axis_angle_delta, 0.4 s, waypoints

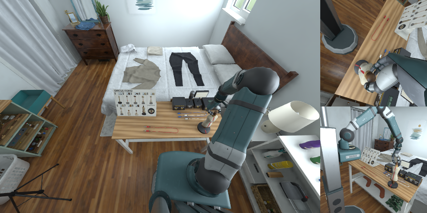R 514 -199 300, -8 -60 -80, 11 79 -60, 36, tips 15 21 125, 21 72 125, 4 72 125. Base. Head 7 55. Camera 12 182 1019, 58 7 -81, 12 -99 0

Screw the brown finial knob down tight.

position: -0.2 -0.3 0.0; rotation: 0.00 0.01 1.00 50.8; gripper: 3.6; thumb: 0.0 -0.1 0.0; index: 0.0 0.0 0.0; middle: 0.0 0.0 0.0
base: 0.0 0.0 0.0
